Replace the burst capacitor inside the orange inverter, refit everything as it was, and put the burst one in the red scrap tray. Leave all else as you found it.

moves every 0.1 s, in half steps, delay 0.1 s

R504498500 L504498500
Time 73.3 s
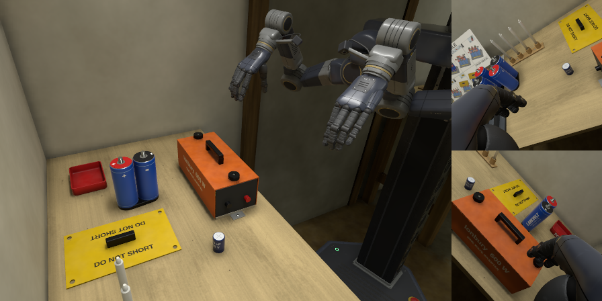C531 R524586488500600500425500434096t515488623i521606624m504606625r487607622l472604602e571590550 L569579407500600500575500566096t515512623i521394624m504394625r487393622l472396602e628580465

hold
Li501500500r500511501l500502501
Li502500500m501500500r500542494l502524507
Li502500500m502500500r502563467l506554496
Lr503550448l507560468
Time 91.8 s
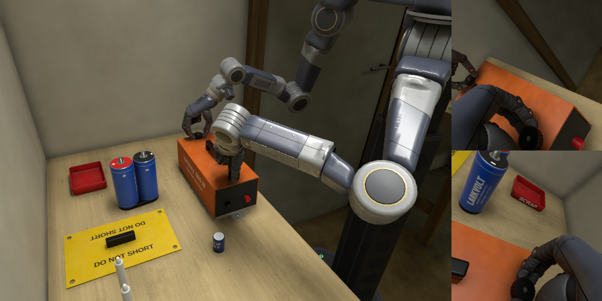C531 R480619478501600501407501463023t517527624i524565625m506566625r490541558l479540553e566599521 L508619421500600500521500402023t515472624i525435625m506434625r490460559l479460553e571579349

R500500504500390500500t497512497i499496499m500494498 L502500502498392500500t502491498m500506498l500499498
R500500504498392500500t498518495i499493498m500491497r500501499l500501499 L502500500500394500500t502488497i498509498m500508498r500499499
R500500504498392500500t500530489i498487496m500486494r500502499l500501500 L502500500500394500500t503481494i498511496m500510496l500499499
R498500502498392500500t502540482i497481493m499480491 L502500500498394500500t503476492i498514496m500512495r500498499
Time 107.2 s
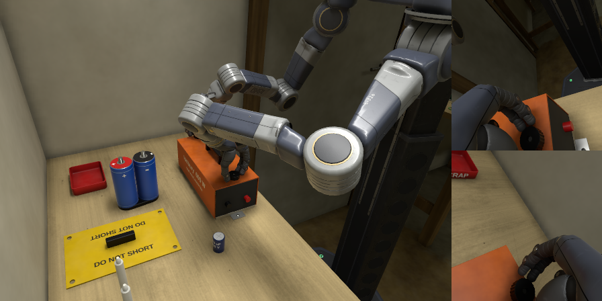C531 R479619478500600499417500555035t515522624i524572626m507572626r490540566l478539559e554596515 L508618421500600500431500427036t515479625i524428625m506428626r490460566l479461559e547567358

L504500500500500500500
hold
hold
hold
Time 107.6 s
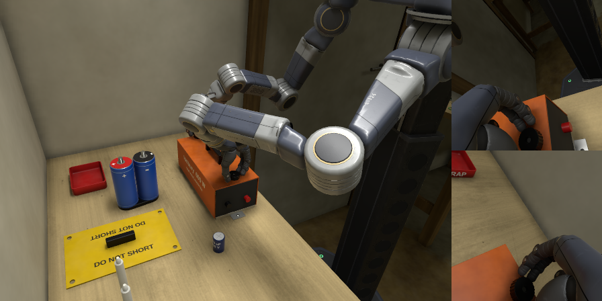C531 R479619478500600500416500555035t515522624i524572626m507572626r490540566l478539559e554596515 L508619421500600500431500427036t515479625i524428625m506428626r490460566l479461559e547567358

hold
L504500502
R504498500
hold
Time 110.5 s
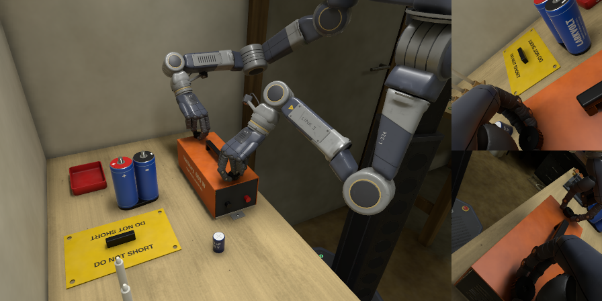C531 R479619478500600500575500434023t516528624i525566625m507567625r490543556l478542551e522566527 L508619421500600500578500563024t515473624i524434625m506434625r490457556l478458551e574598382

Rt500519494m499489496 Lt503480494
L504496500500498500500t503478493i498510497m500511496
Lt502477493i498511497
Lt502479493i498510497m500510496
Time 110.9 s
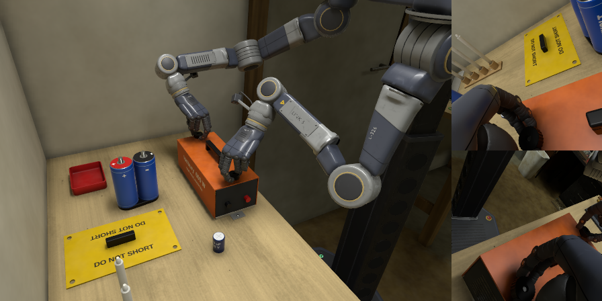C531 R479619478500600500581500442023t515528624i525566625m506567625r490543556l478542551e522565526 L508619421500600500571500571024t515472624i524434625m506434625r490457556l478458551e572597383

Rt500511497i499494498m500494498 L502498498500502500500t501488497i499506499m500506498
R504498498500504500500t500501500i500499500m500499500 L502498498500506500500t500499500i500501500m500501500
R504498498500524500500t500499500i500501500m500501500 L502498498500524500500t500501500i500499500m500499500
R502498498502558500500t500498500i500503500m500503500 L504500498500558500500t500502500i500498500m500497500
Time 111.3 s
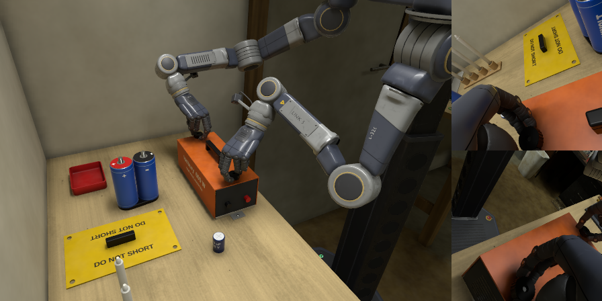C531 R479619478500600500579500439026t515526624i525566625m506568626r490543556l478542551e523566528 L508619421500600500574500567026t516474625i524433625m506433626r490457556l478458551e575598382

R504498498502584500500t500497500i500504500m500504500 L504500500500584500500t500503500i500496500m500496500e578516475
R504498500500592500500 L504498500500592500500i500496500m500496500
R504498500500592500500t501498500e576550537 L502498500500592500500i500498500e558500471
R504500500500594500500t500498500r500499502l500499501 L502498500500594502500t500502500r500501502l501502502e527484443
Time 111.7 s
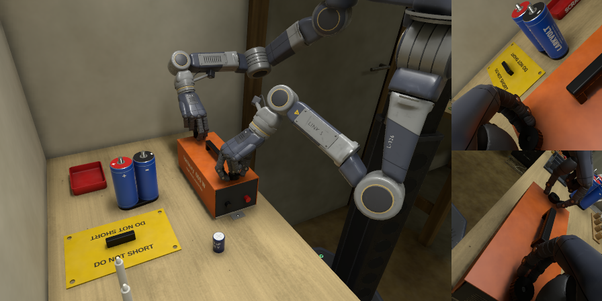C531 R479619478500600500529500404032t515524624i525571625m506572626r490543556l478542551e537577537 L509619421501600500599499512033t516477625i524429625m506429625r490457556l478458551e590600376

R502500498500602500500i499501500r500498506l501498505 L502500496500602502500t499501500r500502506l500502505
R502500498500608500500r500499504l500499504 L501502494500608500500m501500500r500501504l501502505
R504498498500608502500r500498504l500499503 L501500494500610500500r500501507l500501503
R504498498500610502500r500499505l501498503 L502498496500610500500i500499500l500500502
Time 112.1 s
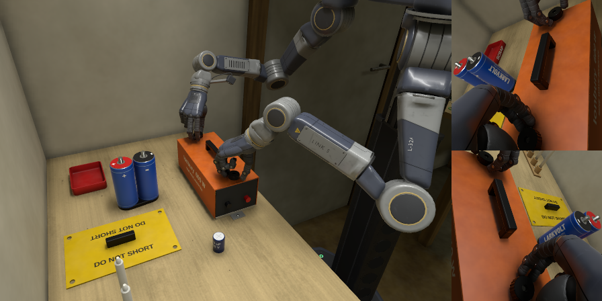C531 R479619478501600500453501412035t515522624i524571625m506572626r490541560l478540555e557590535 L509619421500600499579500438035t515478625i524429625m506428625r490459561l479461556e585590356

R502498498500612500500l501498503 L500498498500612498500r500501504l500500502
R502498500500614500500r500501503 L500498500500614498500
R502500500502614500500r500500502l500500501e501520446 L498496500502616500500l501500502
R502502500502616498500l500501501 L500496500502616500500r500500501
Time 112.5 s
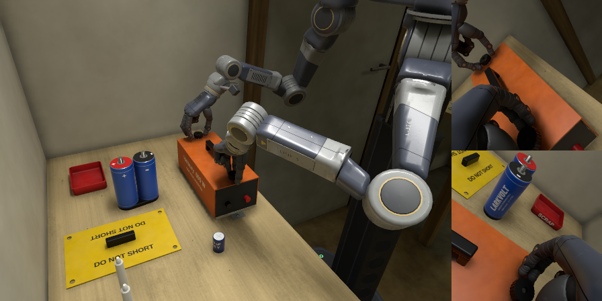C531 R480618478500600499403500478035t515522624i524572625m506572626r490540565l479538558e565598522 L509619421500600499505499400035t515478625i524428625m507428625r490460565l478461558e565575350

R502502502502616500500 L500498502500616500500
R502500502502602500500l500501501e429482468 L500498504500602500500l500500501
R502498500502558500500 L500496502502558500500
hold
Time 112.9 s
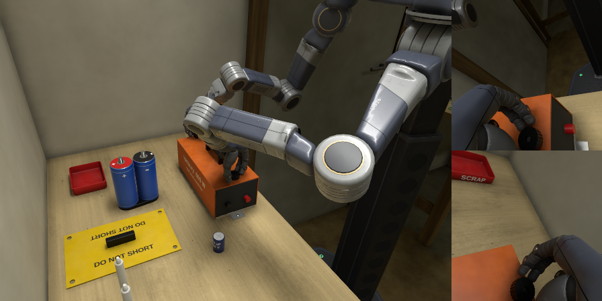C531 R479619478500600499412500548035t515522624i524572625m506572626r490540566l479539559e556597517 L508619421500600500437500422035t515478625i524428625m507428625r490460566l479461559e549568357

R506498499502502500500
hold
hold
Rt500504500i500495500m500494500 Lt500494500i500505500m500505500
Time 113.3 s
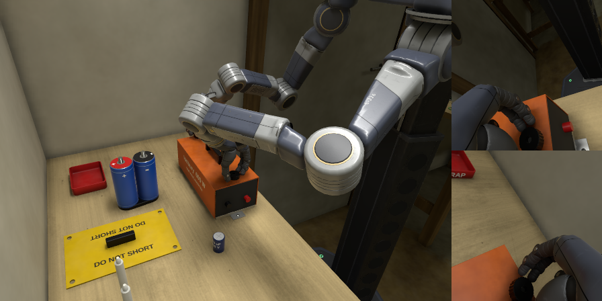C531 R480618478500600500416500555035t515522624i524572625m506572626r490540566l479539559e553596516 L508618421500600500431500427035t515478625i524428625m507428625r490460566l479461560e547567358

hold
Rt500504500i500495500m500494500 Lt500494500i500505500m500505500
Rt500501500i500497500m500499499 L504498502t500496499i500501500m500501499
Rt501515496i499493498m500492496r500501499 Lt502479493i499509497m499509496r500499498l500500498
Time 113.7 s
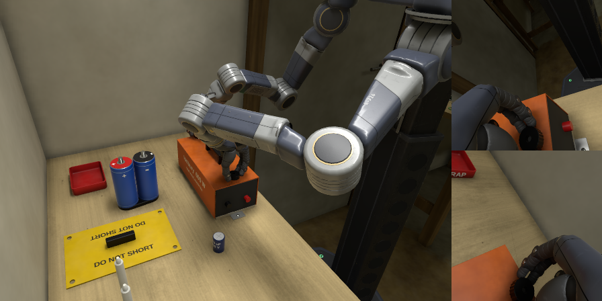C531 R479618478500600500416500555027t515525624i524567625m506567626r490540566l479539559e553596516 L508618421500600500431500427028t515475625i524432626m507433626r490460566l479461560e547567358

Rt504535486i497483494m499482492r500500497l500500498 Lt504465486i498516495m499515493r500500497
R502500500500486500500t505542480i497479492m499478490l501500497 L504498502500486500500t504464484i498517494m499516493l501500497
R502500500500440498500t503533487i498484495m500483493r500500497 L504498502498442500500t504464484i497517494m500517493r500500497
R502500502500402498500t503535485i498483494m501483493r500500497l501501498e559512535 L504500502500402500500t504465485r500500497l501499497e582544456
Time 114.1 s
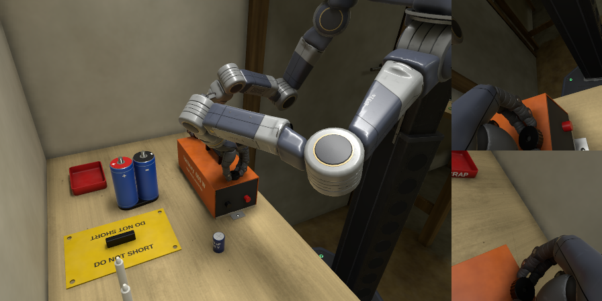C531 R479619478500600500414500551022t516528624i523565625m505565625r490540564l479539557e554596516 L508619421500600500435500424023t515472624i524434625m506434624r490460564l479461557e548567357

R504500500498388500500r500500497l501500498 L504500502500388502500t504467487i498516495m500516494r500500497
R502500500498386500500t502530488i497486495m500485494r500500497l500500498 L504500502500386500500t504471489i498513496m499513495r500500497l500500498
R502500500498386500500t502523492i498489496m500488495r500500497l500500498e493478559 L502500502500384500500t504475491i498511497m499512496r500500497l500500498
R502502500498386500500t502518495i498492498m500490497l500500498 L502500502500384502500t504479493i498509498m499510497l500500498
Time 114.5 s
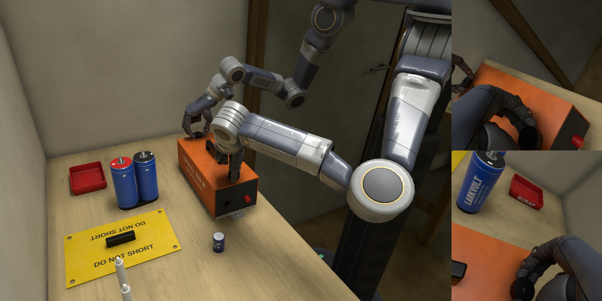C531 R480619478501600501407501464023t515527624i524565625m506566625r491540560l479540554e563596528 L508619421500600499518499402023t514472624i524434625m506433625r491460560l479460554e573581350

R502502500500388500500t501515496i499494498m500492497r499501498l500501498 L502500502502388502500t504482494i499508498m500509497r499499498l500499498
R502500500500392500500t501512497i499495499m500494498l500501498 L502500502502390502500t503483495
R502502500498394498500i499495499r500501498 L500500502500392500500m500509497r500499498l500499499
R502502500498392498500t501518495i498493498m500491497r500501499l500501499 L500498500500392500500t503480494i498510497m500510496r500499499l500499499
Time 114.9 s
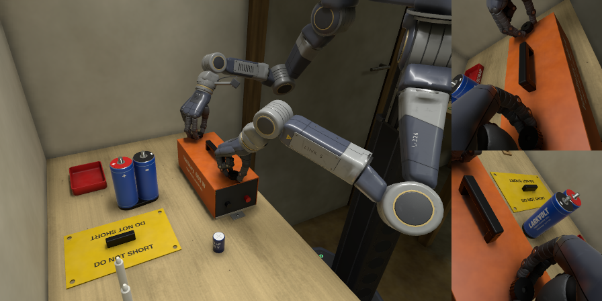C531 R479618478500600501464501407024t516526624i524565625m506566625r490541558l479541552e549585538 L509619421500600500585500448024t514472624i524433625m506433625r490459558l479459552e588594362

R502500500498398500500t502527491i498488496m499487495r500502499 L502498500500398500500t504476492i498511497m500511496
R502500500500404500500t502532488i498485495m499484494 L502498500498404500500t504474491i498512497m500512496r500498499e482522568
R502500500500408500500t502532487i498484495m499484493 L502500498498406500500t504473491
R502500500500408498500t502531488 L502500498500406502500e424492527
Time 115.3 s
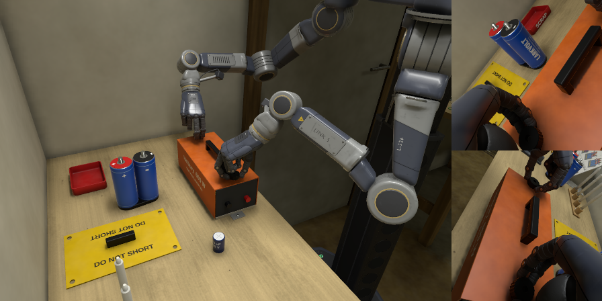C531 R479618478500600500537500407023t516528624i524565625m506565625r490542556l478542551e531572534 L508619421501600500598499520024t515472624i524434625m507434625r490458556l478459551e586600378

R502500498502408500500t501529489i497485495m500485494 L502498498500406502500t503475491
R502500498502432500500t501526491i497487496m501487495 L502498500498430500500t502477492i498511496m499511496r499500500
R502500498500468500500t500519494i498490498m501490497r500501499 L502498500498468500500t502479494i498510497m499509497
Rt500518495i499491498m500491497 Lt502481494i498509497
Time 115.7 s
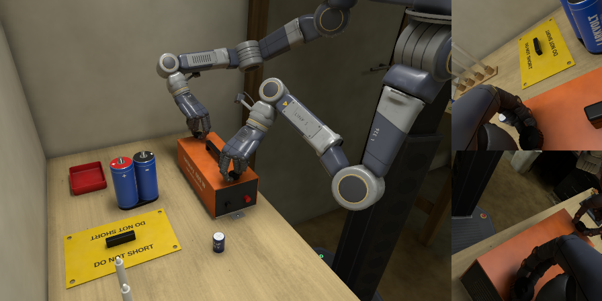C531 R479618478501600500580500440023t516528624i524566625m506566625r490542556l478542551e522565526 L508618421500600500573500568024t515472624i524434625m506434625r490457556l478459551e573598382

Rt499515496i499492498m500492497 Lm500508497
Rt499511497i499494498m500494498 Lt502483495i499508498
R502500500500504500500t499506499i499497499m500497499e498494502 L502498498500504500500t501492498i499504499m500504499
R502500500500508500500t500501500i500501500m500500501 L502498498500508500500t499500500i500501500m499500500
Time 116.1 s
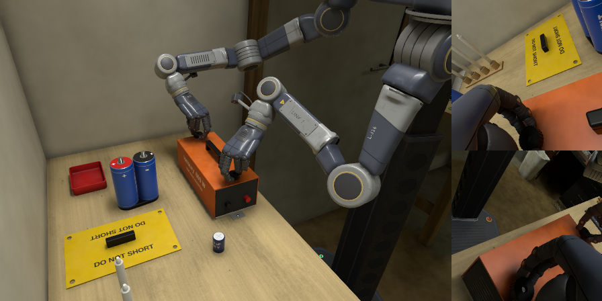C531 R479618478501600500582499442024t516527624i524566625m506566625r490543556l478542551e521565526 L508618421500600499571501570024t516472624i524433625m506434625r490457556l478459551e573597383

R502502500502530502500t500499500i500502500m500501500 L502500498500530500500t499501500i500499500m500498500
R504502500502564502500t501498500i500503500m500502500 L502500498500564500500t499502500i500497500m500497500e558514475
R504500500500586500500t501496499i500503500m500504499 L504500500500586500500t500503500i500496500m500496500
R504498500500592500500t500496500i500504500m500505500r500498502l500499501e570550546 L504498500500592500500t500503500e576510479
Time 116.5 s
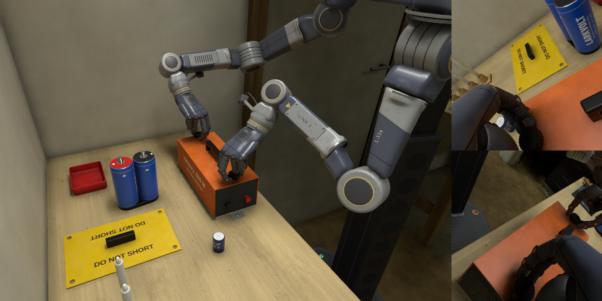C531 R479619478500600501558501418029t516524624i524569625m506569626r490543556l478542551e530571534 L508619421500600499590500543030t516476625i524431625m506431625r490457556l478459551e584600379

R502498498500592502500m500503500r500499504l501497503 L502496500500592500500t500503500i500499500m500498500
R502498498500596502500m500501500r500498507l500498505 L502498500500598500500r500502504l501502503e520482438
R502498498500604500500t499500500i499500500l500499503 L502500500500604500500t500501500m501499500r500501504l500502505
R502498498500608500500r500500504l500500502 L502502496500608500500i500499500r500500505l500501504
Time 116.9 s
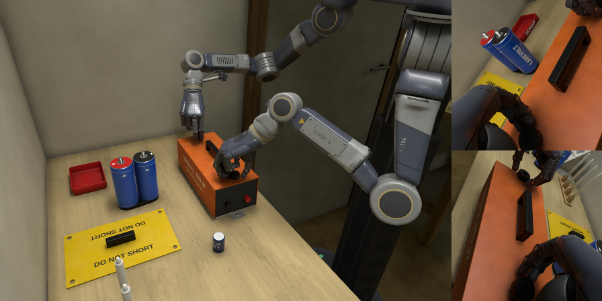C531 R479619478500600501489501401036t516521624i524572625m506572626r490541561l478539555e548583539 L509618421500600499596500471035t515479625i524429625m506429625r490459558l479460553e589596366

R502498498500610500500r500500502l501500502 L502500496502610498500r500501505l500500502
R504498498500610500500r500500502 L502498498502612498500t500499500r500501505l501500502
R504500498500612500500l500500502 L502498500502614500500r500501503
R502500500502614500500r500500502l500500502e527534439 L500498500502614500500r500500502l500500502
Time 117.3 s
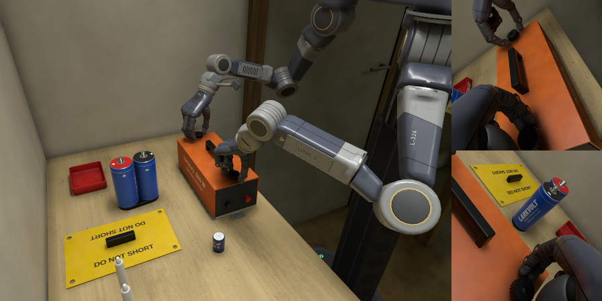C531 R479618478501600500419501442036t515521624i523572625m506572626r490541565l479539557e563595529 L509619421500600499543499410036t515478625i524428625m506428625r490460564l478461557e575582350

R502500500502616500500r500499501 L500498500500616500500l500500502
R502500502502616500500 L500496502500616500500
R502502502502616500500l500500501e434490462 L500496504500616498500
R502500500502594502500 L500496504502594500500l501500501
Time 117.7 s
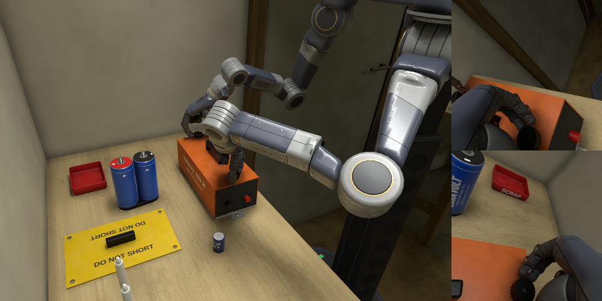C531 R480618478501600499403501525036t515521624i523572625m506572626r490540566l479539559e558597519 L509619420500600499458499409035t515478625i524428625m506428625r490460566l478461559e552569355

R502498500504548502500 L500498502502548500500
hold
hold
hold
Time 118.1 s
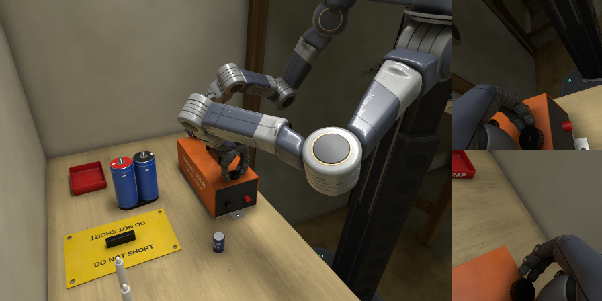C531 R479618478500600500416500555036t515521624i523572625m506572626r490540566l478539560e553596516 L508618421500600500431500428035t515478625i524428625m506428625r490460566l479461559e547567358

hold
hold
R500500500
R500500500 L502500500
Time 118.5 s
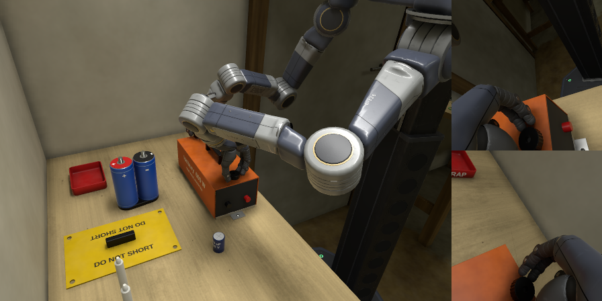C531 R479619478500600501416500555036t515521624i523572625m506572626r490540566l478539560e553596516 L508619421500600500431500427035t515478625i524428625m506428625r490460566l479461559e547567358

hold
hold
Rt500503500i500497500m500496500 Lt500496500i500503500m500503500
Rt500505500i500495500m500494500 Lt500495500i500505500m500505500
Ri500495500 Lt499495500i500505500m500505500
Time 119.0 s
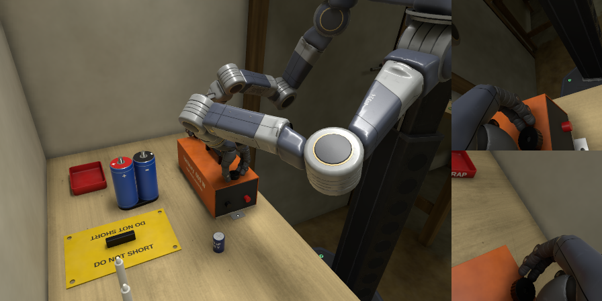C531 R479619478500600501416500555032t515523624i523570625m506570626r490540566l478539560e553596516 L508619421500600500431500427032t516476625i524430625m506430625r490460566l479461559e547567358

Rt500504500i500495500m500496500 Lt499500500i500502500m500502500
Rt501508498i500496499m500495498 Lt501481495i499508498m500508497r500500499l500500499
Rt503530489i499486495m500485493r500501498l500500498 Lt504463484i498517494m499517492r500500497l500500497
R502500500498496500500t506546477i497478491m499477488r500500497l501500497 L502498502500494500500t506455477i497521492m499521490
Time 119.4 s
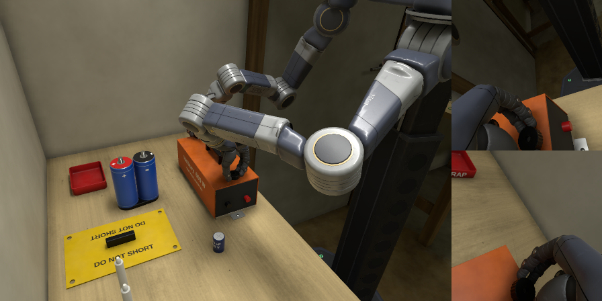C531 R479619478500600501416500555025t515526624i524565625m506567626r490540566l478539560e553596516 L508619421500600500431500427025t515473624i524434625m506433625r490460565l479461559e547567358

R504498502498456498500t505543478 L504498502500456500500t506459480i497519493m499519491r500500497l501500497
R504498502500410498500t505542479r500500497l501501497e557512535 L504498502500410500500t505461481i497519493m499520491r500500497e574538457
R504498502500390500500t503536484i498482494m500481492r500500497 L504498502500390502500t504466485i497517494m499517493l501499498
R504498502498386502500t501531487i499485495m501484493l500500498e534496545 L504498502500388502500t503471489i497514496m500514495r500500497l500499498
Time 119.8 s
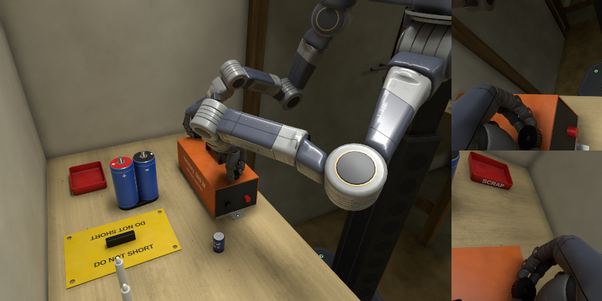C531 R480619478501600501400501503022t517528624i523565625m505566625r491540561l479540555e562598522 L508619420500600499480499402023t515471624i524434625m506433625r490460561l479460555e561574351

R502498502498386500500t499524492i499488497m501487496r500500497l500500498 L502498502500386500500t503478492i498510497m500511496l500500498
R502498502498384500500t499519494i499491497m501489496l500500498 L502498502500384500500t503483495i499508498m500509497r500499497l500500498
R502498502498386500500t498515496i499493498m500491497r500501497l500501498 L502498502500388502500t502486496i499507498m500508497r500499497l500499498
R500498502498390500500t498511497i499495499m500493498l500501498 L500498502500392502500
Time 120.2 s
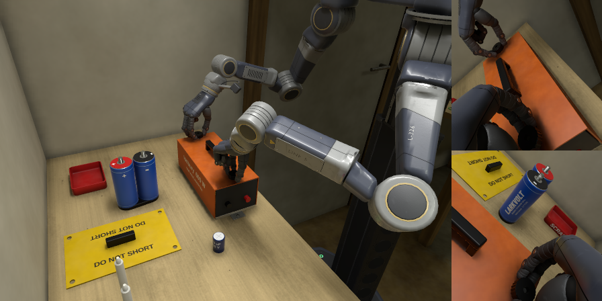C531 R480619478501600501433501426024t516527624i524565625m506566625r491540558l479540553e558591535 L509619421500600500561500421024t515472624i524434625m506433625r490459558l479460552e581586353

R500498502498392500500t498509498i499496499m500494498r499501498 L500498500500392500500t502484495r500499498l500499499
R500498502498394500500t498513497i499495499m500493498r499501499l500501499 L500498500500392500500t503480494i498509498m500510497l500499499
R500498502498396500500t499521494i499491497m500489496r499502499 L500498500498396502500t503474491i498513496m500513495r500498499
R500498500498402500500t500526491i499488496m499487494 L502498500498402502500t503471490i498514496m499514495
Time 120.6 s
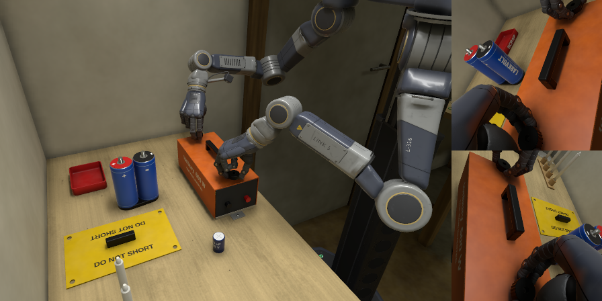C531 R480619478500600500507500400024t516527624i523565625m506566626r490542556l478541551e541579539 L508619421500600501599500489024t515473624i524434625m506434625r490458556l478458551e590599372

R500498500500408498500t500525492e417440469 L502498498498408500500t503473490i498512496m499513495e458508548
R500498500500408500500t499524492i498489497m499487495 L502498498498408500500t503474491m500512495
R500498498500406500500t499524492 L502498498498406500500t503477493i498511497m500511496
R500498498500420500500 L502498498498420500500t502478493i498510497
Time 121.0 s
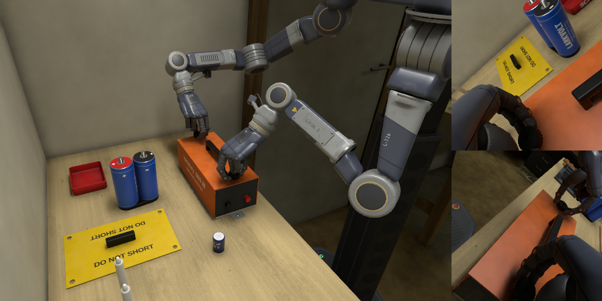C531 R480619478500600500569500428023t516527624i523565625m506566625r490543556l478541551e525567530 L508618421500600500583500556024t516472624i524434625m506434625r490457556l478458551e578599381

R500498498500458500500t499523492 L502498498500458500500t502479493m500510496
R502498496500488500500t499521493i499489497m500487495 L502498498500488500500t501481495i499509498m500509497
Lt501482495i499508498m500508497
Rt498521494m500488496
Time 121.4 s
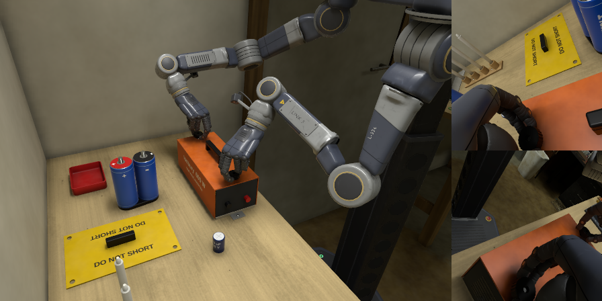C531 R480619478500600500582499442023t516527624i524565625m506566625r490543556l478541551e521565527 L508618421500600500571500571024t516472625i524434625m506433625r490457556l478458551e573597383

Rt498520494i499490497 L502498498t501484495m500507497
Ri498491497 Lt501485496i499507498
Rt498518494m500489496 L504496496
R500498498t498517495i498492498m500490496 Lt501483495i499508498m500508497
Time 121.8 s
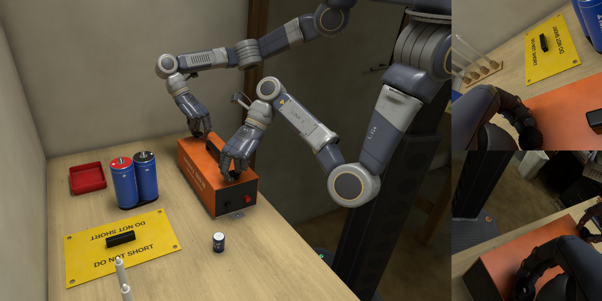C531 R480619478500600500582499442024t516527624i524565625m506566626r490543556l478541551e521565527 L508618421500600500571500570025t516473625i524433625m506433625r490457556l478458551e573598383

Ri499492498 Lt500482495
Rt499521493i499490497m500487495
Ri499489497
Rt499518494i499491497m500489496 Lt500485496i498507498m500507498
R502498496500502500500t499508498i499496499m499495498 L502496496500504500500t500494498i499503499m500503499e497496492
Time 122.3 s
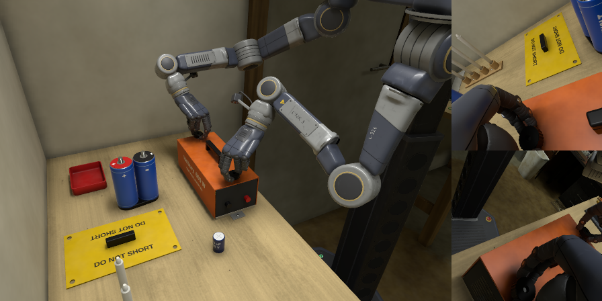C531 R480619478501600500582499442024t516527624i524565625m507567626r490543556l478541551e521565527 L508618421500600500571500570024t516472624i524433625m506433625r490457556l478458551e573598383

R502498496500508500500t500499500i500501500m499500500 L502496496500510500500t500501500i500499500m500499500e503498490
R502498496502538502500t500498500i500502500m500502500e518512524 L504498496500536500500t500502500i500498500m500498500e532508481
R502498498502572502500t500497500i500503500m500503500 L504498496500570500500t499502500i500497500m500497500
R504498500500588500500t500496500i499504500m500504500 L504498498500588500500t499503500i500496500m500496500e582516478
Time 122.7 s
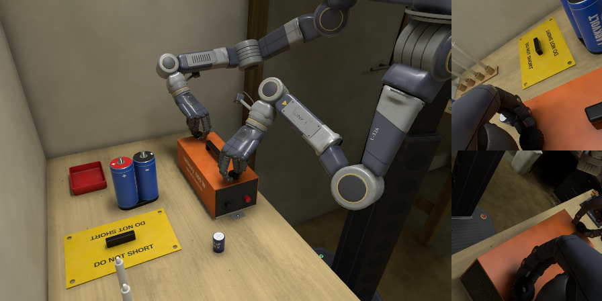C531 R479619478500600501568500427028t516525624i524568625m506568626r490543556l478541551e526568532 L508618421500600500584500554029t517475625i524432625m506432625r490457556l478458551e580599380

R504498500498592500500 L504498500500592500500e572508477
R502498500500592500500t500499500m500502500r500499501l500499501 L502498502500594500500t500503500r500501502l500501501e547496464
R502498498500598500500i500501500r500498504l500499504 L500500500500598502500t499501500r500502504l500502504e516480434
R502500498500604500500r500499503l500499503 L500502498500604500500r500503505l501503504
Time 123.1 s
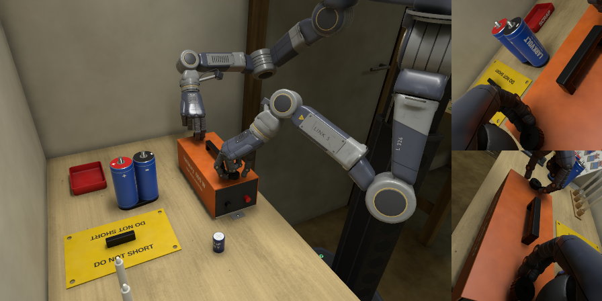C531 R479618478500600500505500400034t516522624i523571625m506572626r490542557l478541552e544580540 L509618421500600499599500487035t516478625i524428625m506428625r490458557l478459551e591598371

R502500498500608500500r500499507l501499506 L504502496500608498500r500501506l501501505
R504498498500610500500t499500500l501499504 L504498496502610498500
R504498498500612500500l501499504 L502498496502612500500r500500504l500500503
R502498498500612500500r500500502 L500498498502614500500
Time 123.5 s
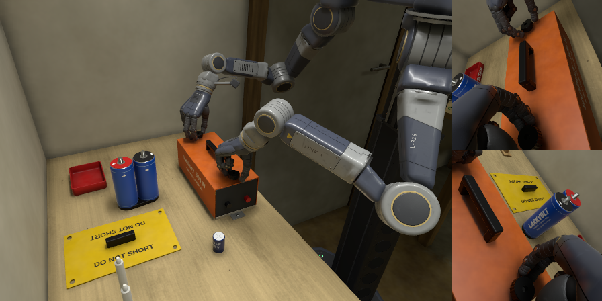C531 R480619478500600500437500422035t515522624i524572625m506572626r490540564l478539558e557590537 L509619421500600499566499425036t515479625i524428625m506428625r490459563l479460557e583588355

R502500500502614500500e518532438 L500498500502616498500l500500502
R502500502502616498500r500500501 L498496502502616498500
R502500502502616500500 L500496502502616500500
R502502502502616500500e430488458 L502498502502614500500
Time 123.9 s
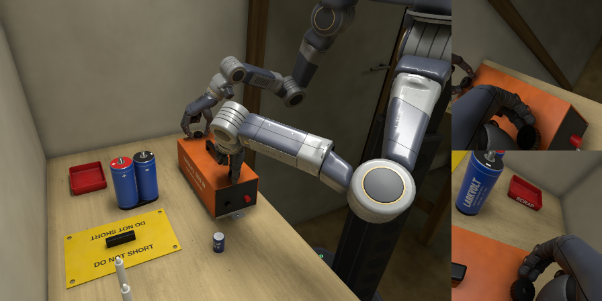C531 R479618478501600499400501497035t515522624i524572625m506572626r490540566l479539559e563597524 L509618420500600499485499401036t515479625i524428625m506428625r490460565l478461559e562574350

R502500500502586500500 L502498502500584500500r500500501
R502498500502538500500 L500496502500538502500
hold
L506498499500500500500
